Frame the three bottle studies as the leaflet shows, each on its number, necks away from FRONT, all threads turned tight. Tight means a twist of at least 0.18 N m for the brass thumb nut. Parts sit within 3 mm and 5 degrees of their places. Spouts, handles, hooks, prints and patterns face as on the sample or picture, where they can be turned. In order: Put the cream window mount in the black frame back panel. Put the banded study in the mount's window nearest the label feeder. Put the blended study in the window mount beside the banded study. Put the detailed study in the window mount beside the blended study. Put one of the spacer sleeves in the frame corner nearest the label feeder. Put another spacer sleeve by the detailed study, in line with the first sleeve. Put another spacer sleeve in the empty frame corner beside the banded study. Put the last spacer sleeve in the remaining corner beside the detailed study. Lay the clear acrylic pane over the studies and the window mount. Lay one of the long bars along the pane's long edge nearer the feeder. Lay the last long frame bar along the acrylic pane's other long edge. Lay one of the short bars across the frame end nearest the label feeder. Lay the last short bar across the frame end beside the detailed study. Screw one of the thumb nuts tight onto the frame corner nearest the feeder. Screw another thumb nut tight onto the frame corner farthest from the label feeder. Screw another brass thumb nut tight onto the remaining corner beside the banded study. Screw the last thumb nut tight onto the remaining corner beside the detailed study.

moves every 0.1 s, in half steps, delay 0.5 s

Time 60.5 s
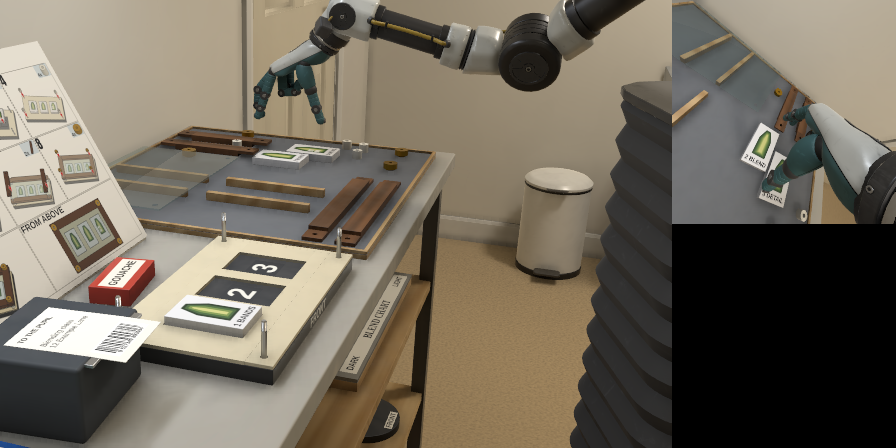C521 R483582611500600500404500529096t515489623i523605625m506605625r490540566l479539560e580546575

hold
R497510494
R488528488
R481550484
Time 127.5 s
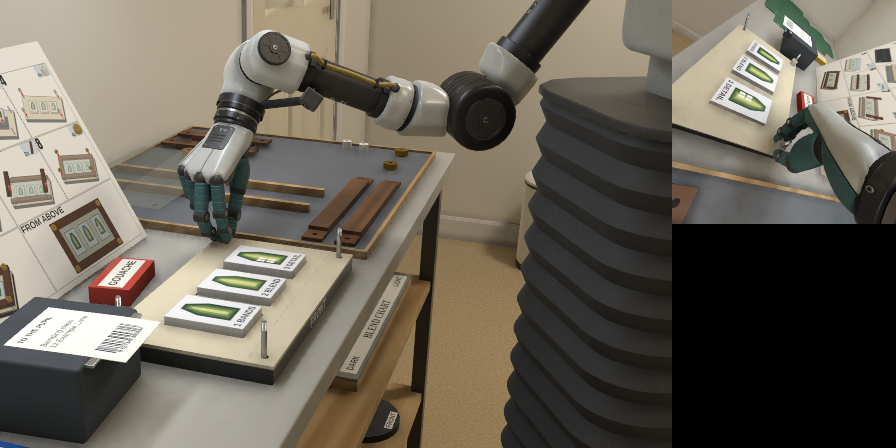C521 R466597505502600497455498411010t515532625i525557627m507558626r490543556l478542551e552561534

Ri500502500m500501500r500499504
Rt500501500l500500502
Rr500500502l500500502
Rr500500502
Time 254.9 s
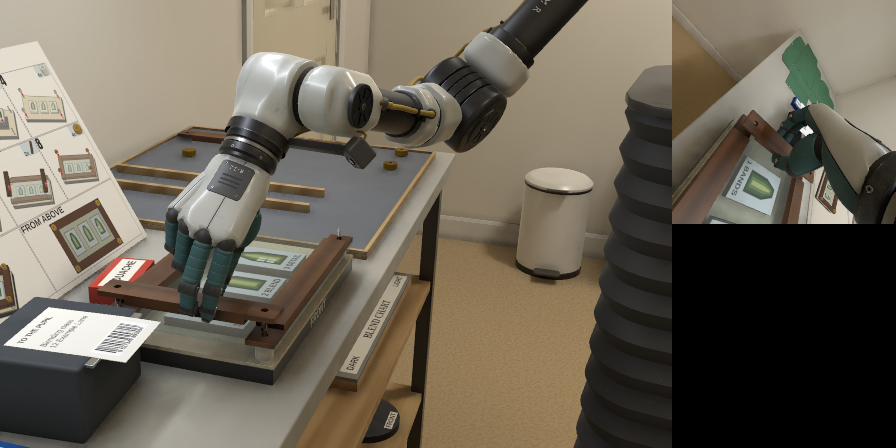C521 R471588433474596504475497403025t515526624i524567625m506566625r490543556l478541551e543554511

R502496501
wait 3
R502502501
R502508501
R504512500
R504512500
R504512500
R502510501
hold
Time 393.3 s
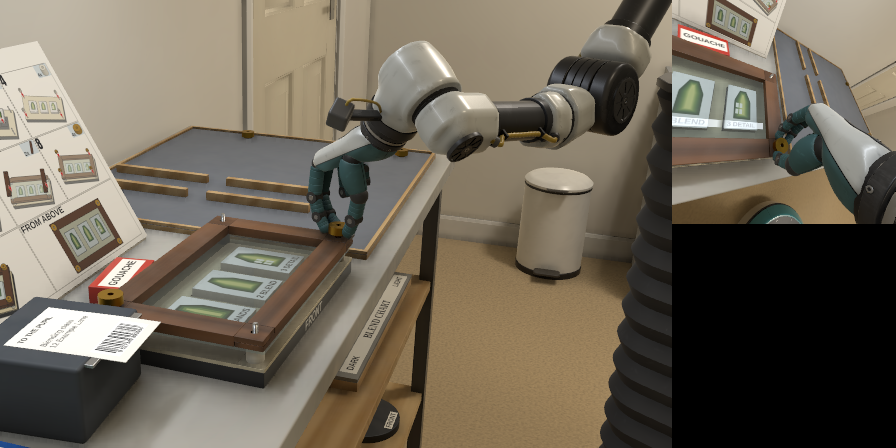C521 R504589492500600500445500584017t514530624i525562625m505562625r490543556l478542551e583545514

R503498499500498500500t501505499i499497499m500498500
R503498499500496500500t499500500i500501500m500501500
R503498499500472500500t500498500i500503500m500503500
R503498499500438500500t500496500i500504500m500505500
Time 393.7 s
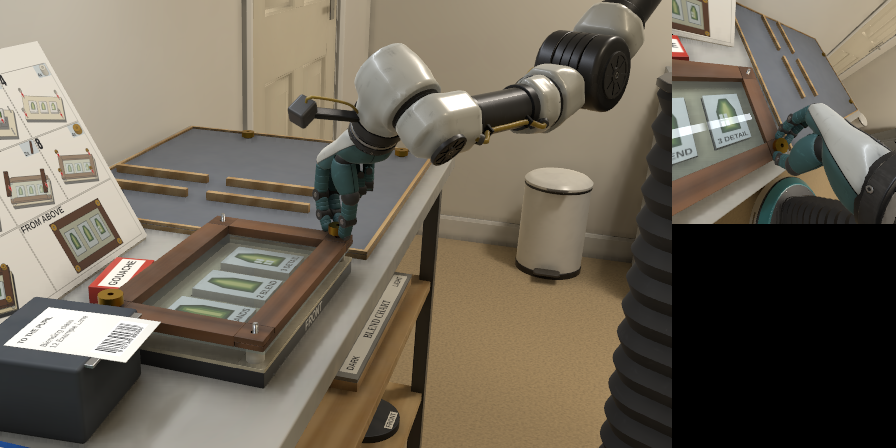C521 R504589492500600500461500592017t515530624i524562625m505562625r490543556l478542551e581542513

R503498499500406500500t500494500i500507500m500506500r500499502l500499501
R503496502499390502500t500496500m501505500r500497504l500499503
R503494502499382502500i500503500r500498506l501497504
R503494502499378502500r500500504l501499505
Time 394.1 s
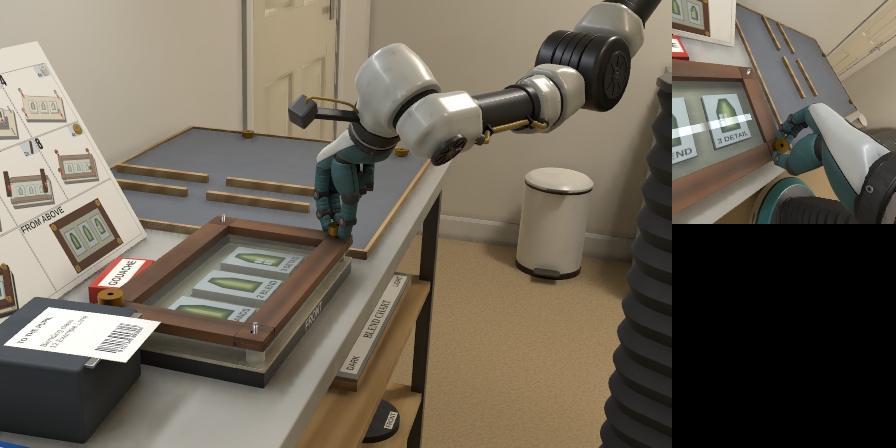C521 R504589492500600500459500591019t515529625i524563626m505563625r490543556l478542551e582543514

R502494501500378500500r500500503
R502496501500378500500r500500502l500500503
R501496498499376502500r500500502
R501496498499376502500r500500502l500500502
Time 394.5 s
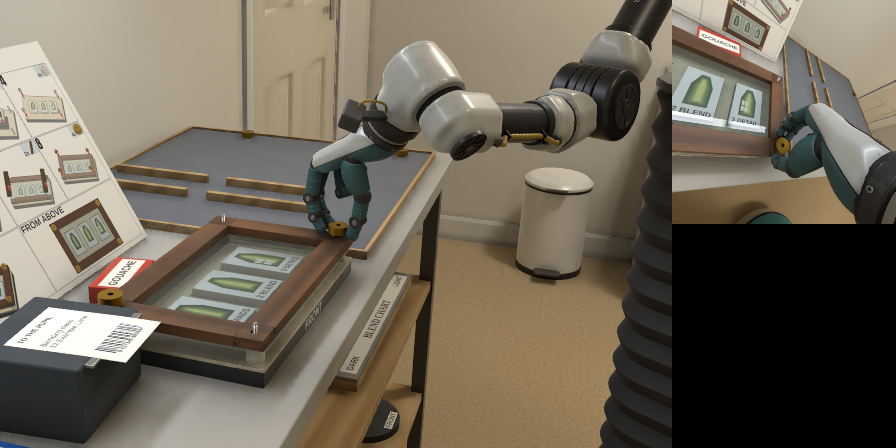C521 R504590492500600500413501549031t515524624i524570626m506570625r490541559l478540553e592558525

R503496499500378500500r500500502
R502496501498380499500
R502496501498384499500
R500494500498386499500
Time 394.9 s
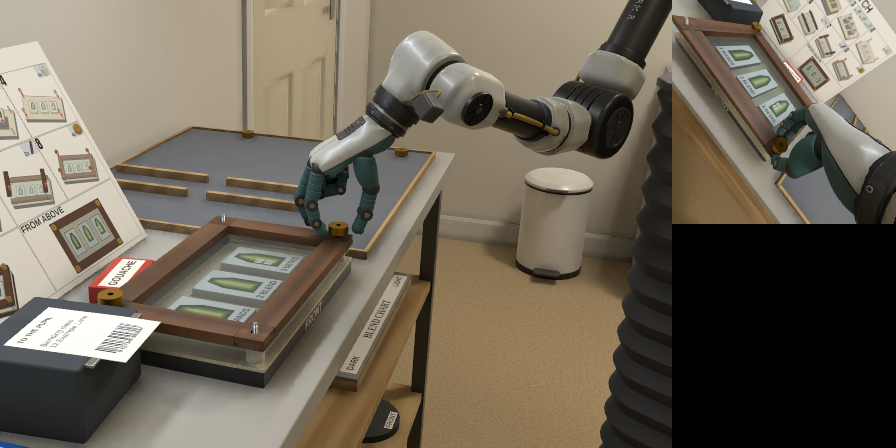C521 R504589492501600500405501470032t515523624i524570626m506570625r490541563l479539558e591564542

R501494498499390497500
R503494499499398497500
R503494499498410499500
R504494500498440499500
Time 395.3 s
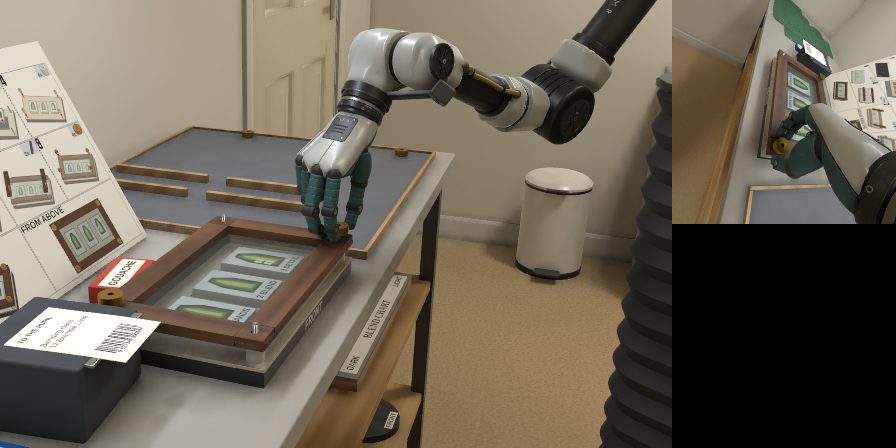C521 R504590492499600501467501406032t515523624i524570626m506570625r490541565l478539559e578557552

R504494500500470500500
hold
hold
hold
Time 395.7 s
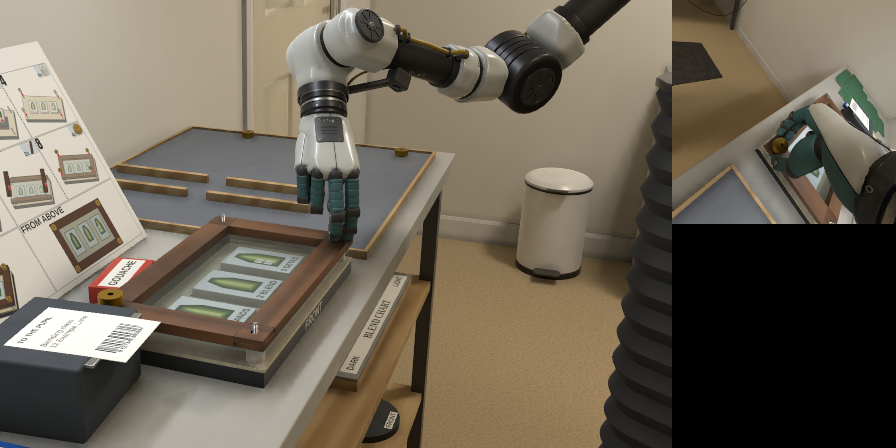C521 R504590492500600500527500404032t515523624i524570626m506570625r490541565l478539559e566543543

R503496499500502500500t500505500i500494500m500496500
R503496499500504500500
Rt500505500i500494500m500496500
R503496502500504500500t500505500m500496500
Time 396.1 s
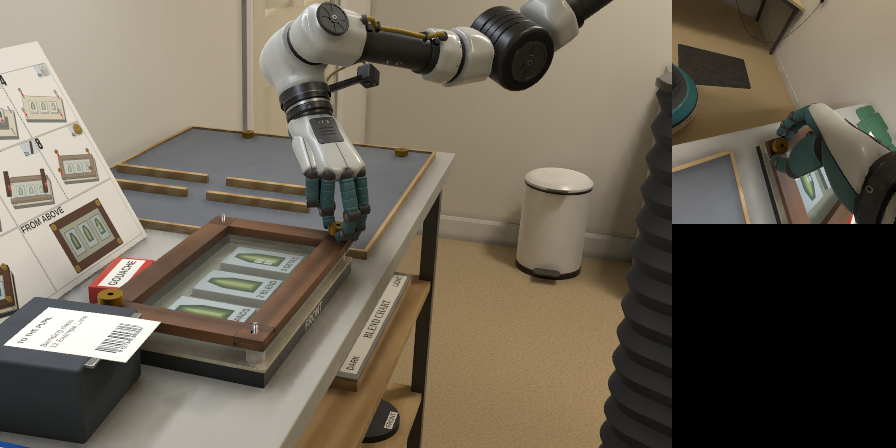C521 R504590492500600500546500411032t515523624i524570626m506570625r490541565l478539559e563539540

R504496500500508500500t500501500m500498501
R503496499500520500500t501512497i498493498m500496499r500500499l501500499
R503498499500546500500t502520493i498489496m500492496r500500497l501500497
R503496499500574500500t502517495i498491497m500494497
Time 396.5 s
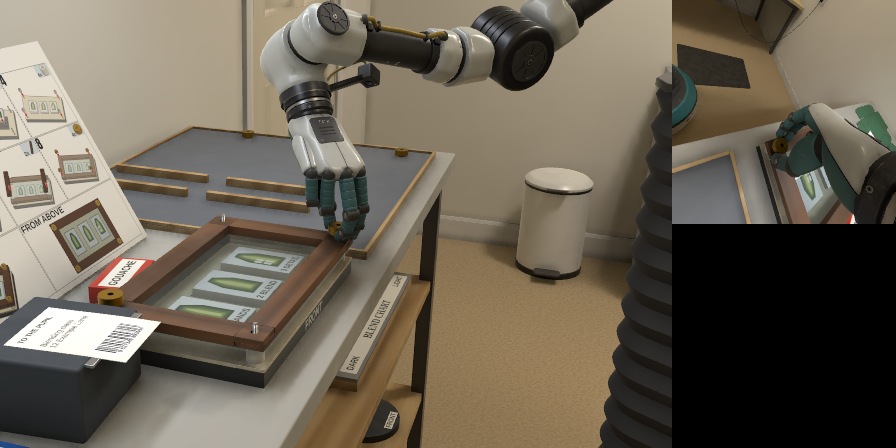C521 R504589492500600500545500411023t515528624i524564626m506566625r490541565l478539559e564540540

R504496500499594502500t502519494i498489497m500493497r500500497
R503496499499608502500t503519494r500500497l500500498
R503496499500614500500i498488496m499492497l500500498
R503496499500618500500t504520493r500500497l500501498
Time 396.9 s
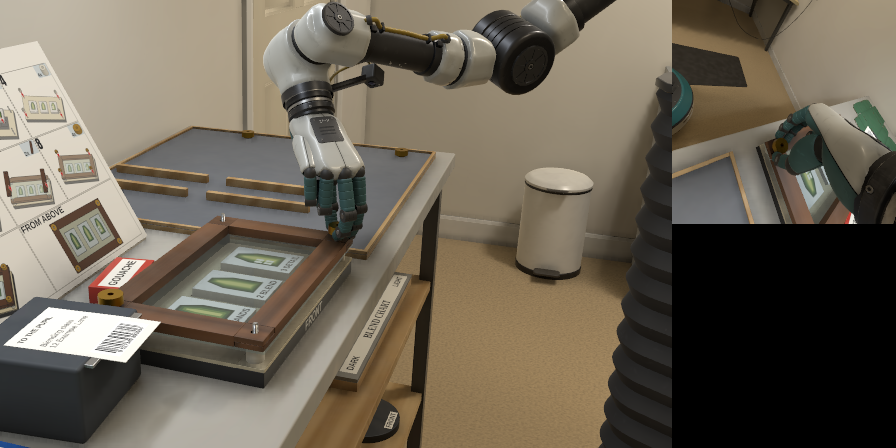C521 R504589492501600500536500407019t515530624i524563626m506564625r490541565l479539559e566544544

R503496499500618500500l500501498
R503496499502622501500t504518494i498489497m500493498r500501497l500501498
R501496498502620501500t503517495i498490497m500494498l500501498
R501496498503622499500t503516495m500495498l500501498
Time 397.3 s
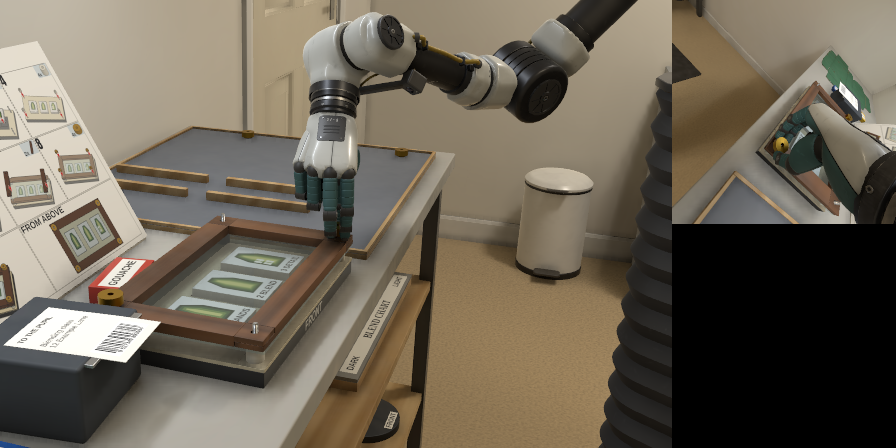C521 R504590492500600500473500404017t514531624i524562626m506563624r490541561l479539555e578558553

R501496498503620499500t503514496i498492497m500496498r499501499
R503496499503620499500t503512497i498493498m500497499r499501499l500501499
R503496499502620501500t503510497
R503496499503622499500r500501499
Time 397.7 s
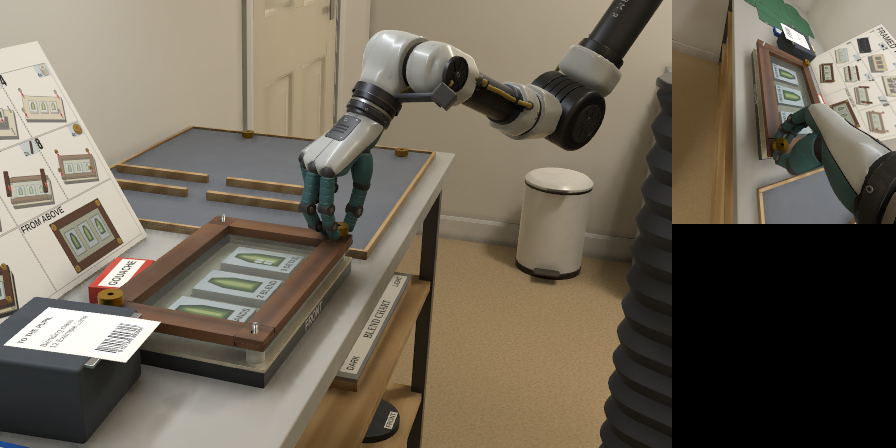C521 R504590492500600499412500453017t514531624i524562626m506563625r491541558l479541553e591564542

R503496499503616499500m501498499
R502496501501606498500m501497499
R502494501501578498500t503513496i499492497m500496498
R503494502501542498500t504515496m500495498
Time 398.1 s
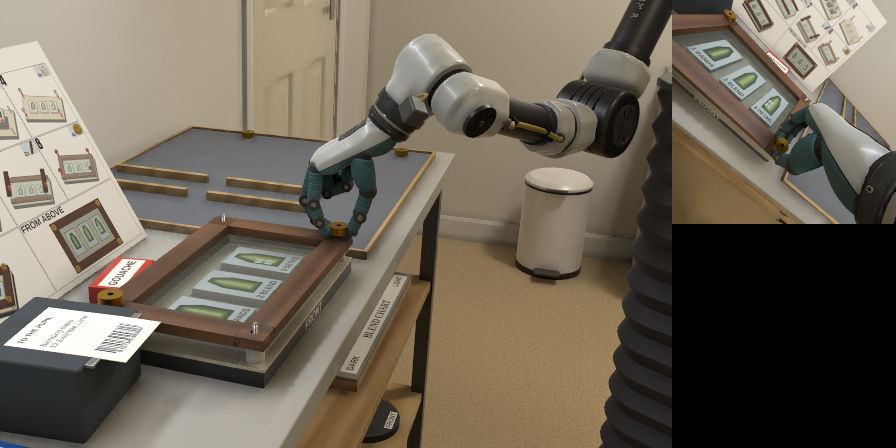C521 R504590492500600499405500531017t514530624i524562626m506563625r490542556l478542551e593559526

Ri498491497
Rt505517495m500494498
Rt505518495i498490497
Rt504517495i498490497
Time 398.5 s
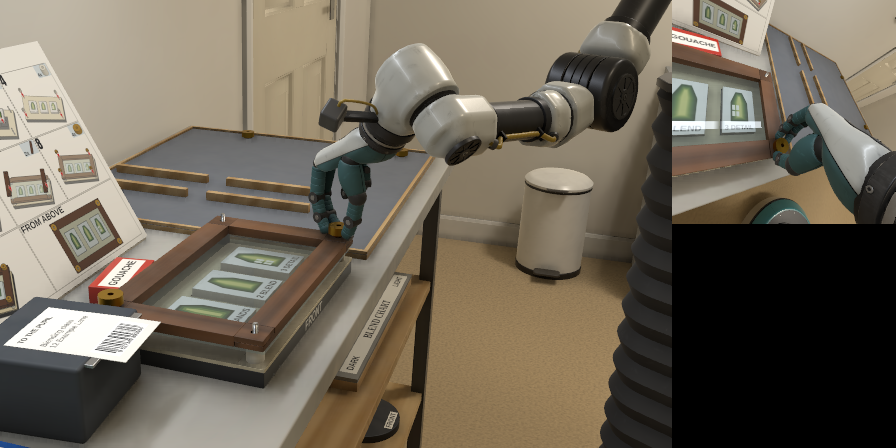C521 R504590492499600499451500587018t514530624i524562626m506563625r490543556l478542551e583544514

hold
Rt502508498i499495499m500497499
R502496501500498500500t500499500i500500499m500499500
R503496499500476500500t500498500i500502500m500502500
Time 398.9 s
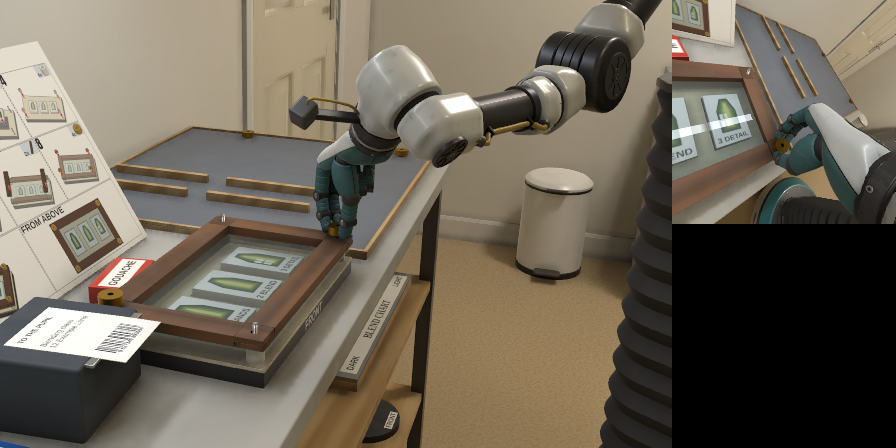C521 R504590492500600500461500592017t515530624i524562625m506563625r490543556l478542551e582542513

R503496499500442500500t500496500i500504500m500504500
R503496499500410500500t500495500i500508500m500507500r500499502l500499501
R504498500500390500500t500496500i500506500m500506500r500497503l501497503
R503496502500380500500m500503500r500498506l500499504
R503496502500378500500r500499504l500500505
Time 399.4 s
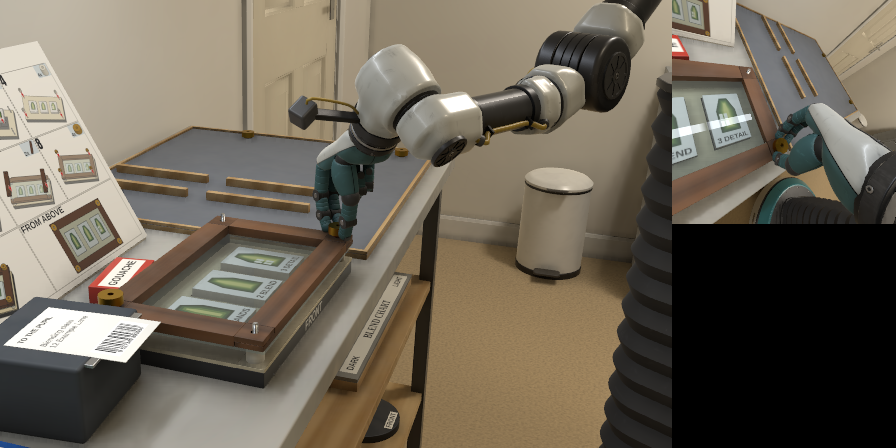C521 R504590492500600500456500590020t514528624i524563625m506563625r490543556l478542551e582543514

R502496501499378502500t501500500i499500500l500499504
R503498499499378502500r500500502l501499504
R503496499499376502500r500500502l501499503
R503496499500376500500r500500502
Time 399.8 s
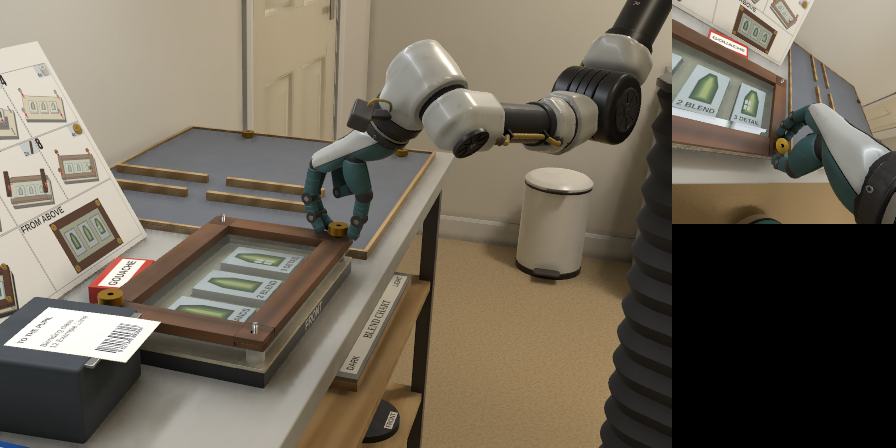C521 R504590492501600500409501542032t514524624i524570625m506570625r490540559l478540554e592558525

R503496499498378499500r500500502
R503496499498380499500r500500502
R502496501498382499500r500500502
R501494498499384497500
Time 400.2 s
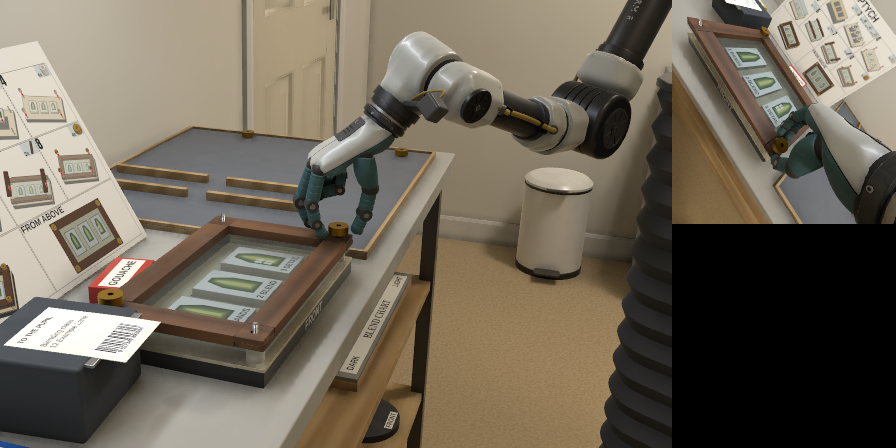C521 R504590492500600501408500462032t515524624i523570625m506570625r490540563l479539559e591564542

R501494498499388497500
R501494498499398497500
R502496501498410499500
R504494500498436499500
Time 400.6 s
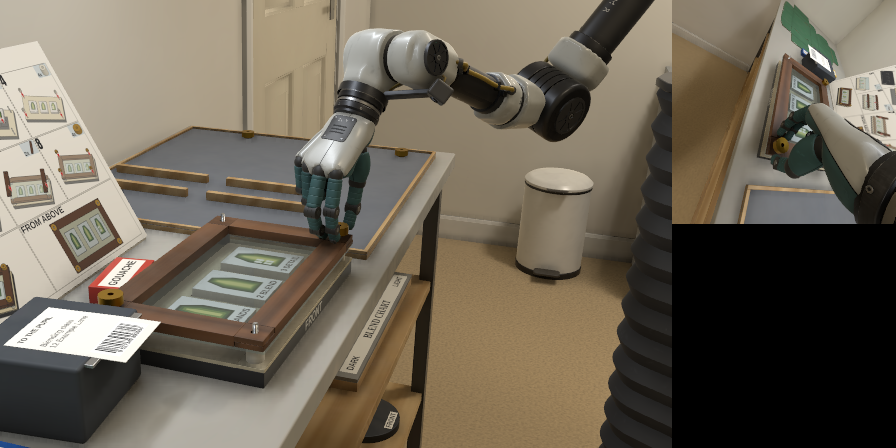C521 R504590492499600501464500407032t515524624i523570625m506570625r490540565l479539559e579558552

hold
R506494501500492500500
hold
hold
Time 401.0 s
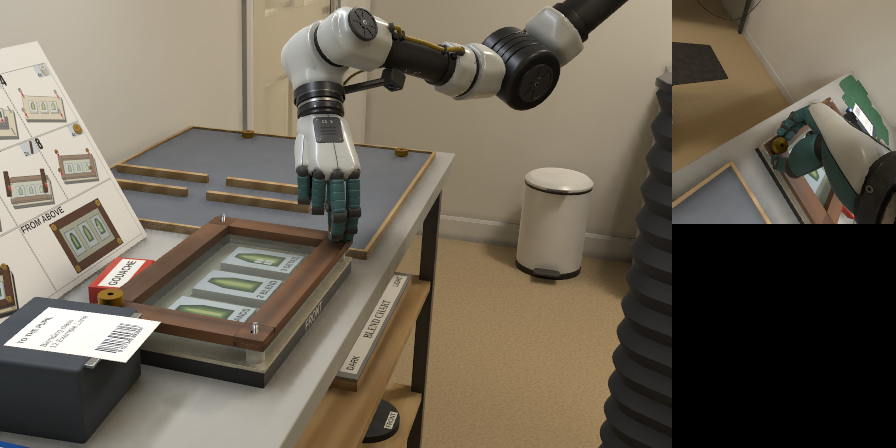C521 R503590492500600500533500405032t515524624i523570625m506570625r490540566l479539559e566543543

Rt500505500i500495500m500496500
R503498499500502500500
Rt500505500i500495500m500496500
R503496499500504500500t500504500i500496500m500496500
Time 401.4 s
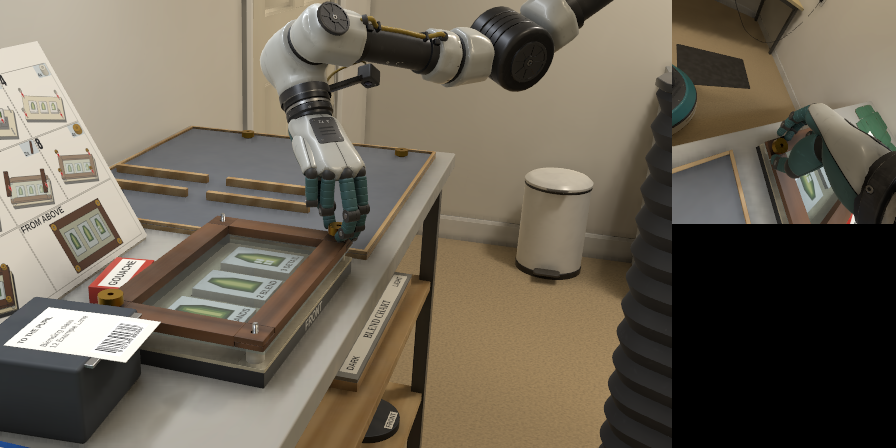C521 R504589492500600500546500411032t515524624i523570625m506570625r490540566l479539559e563539540

R503496499502510501500t500501500i500499500m500501500
R504496500502520501500t501515496i499493498m500495498r500500499l500500499
R503498502502546501500t502526490i498488495m500490495r500500497l500500497
R503496499500574500500t503527489i498487495m500489495l501500497
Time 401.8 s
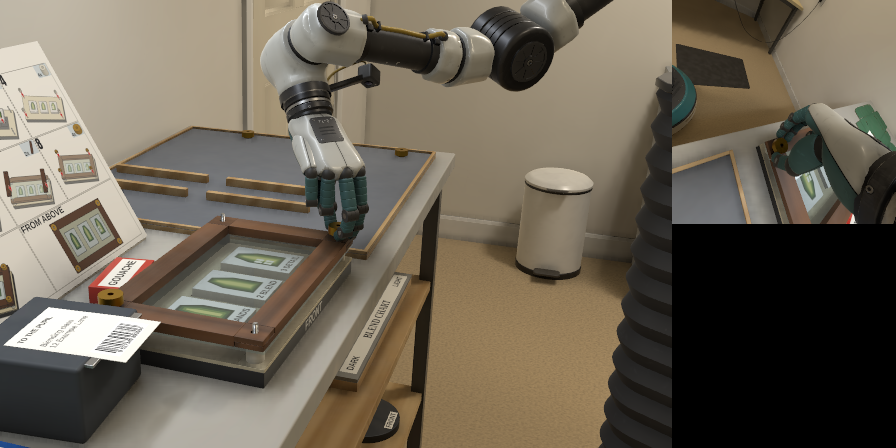C521 R504590492501600500545500411023t515528624i523565625m506566625r490540566l479539559e563540540

R503496499499596502500t504527489i498485495m500489496r500500497
R504496498499606502500t505530487i498482494m499487495r500500497l501501498
R504496498499614502500t505533485i497481493m499485494l500500498
R504496498500618500500t505531487i497483494m499487495r500500497l500500498
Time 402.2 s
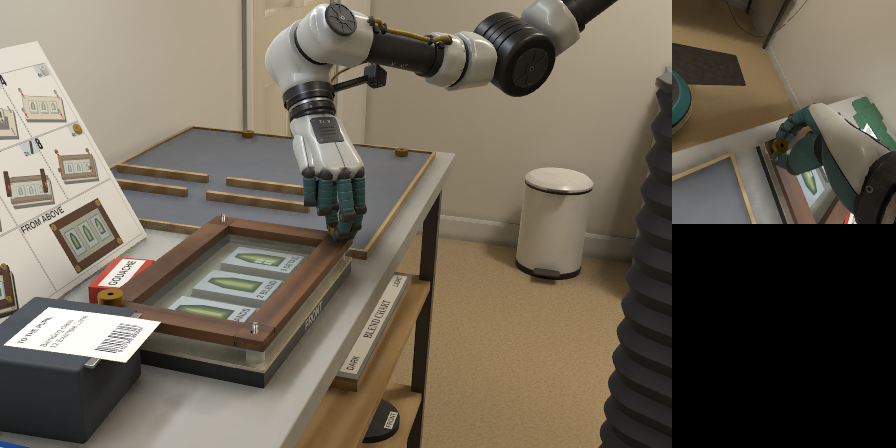C521 R504590492500600501531501405017t514531624i523564625m506563624r490540565l479539558e566544544

R502496497500620500500t505527489i497486495m500489496r500500497l500500498
R501496498500620500500t504523491i497488496m500492497l500501498
R501496498500622500500t504519493i497490497m500494497r500501497l500501498
R501496498502622501500t503515495i498492498m500495498l500501498
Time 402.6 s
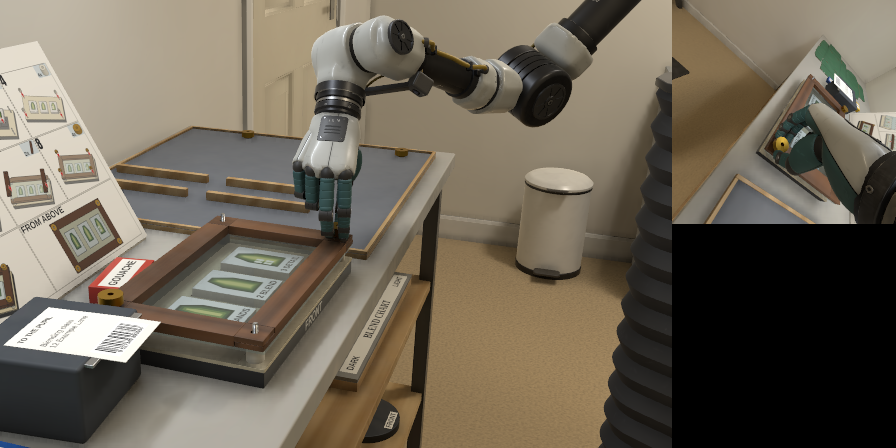C521 R504590492500600500464501407015t514532624i525562625m506562624r490540561l479540555e578558553

R501496498503620499500t503513496i499493498m500496499
R501496498503620499500i499492497m500497499r499501499l500501499
R501496498503620499500
R501496498503620499500t503516495i498492497m500495498r499502499
